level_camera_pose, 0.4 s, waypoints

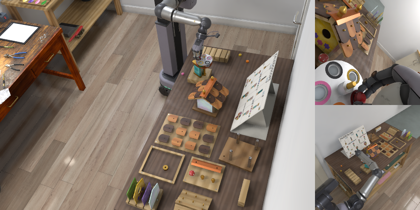R 70 1348 1451, 0 100 0, -60 0 -80, 14, tips 12 25 104, 20 51 105, 5 52 105, -9 36 47. Base. Camera 1527, -10 77 63, 99 13 0
R518837613500600500440500420014t500500500i500500500m500500500r500500500 B500500500

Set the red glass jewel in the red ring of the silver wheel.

R517837613500600500440500420017t500497500i500502500m500502500
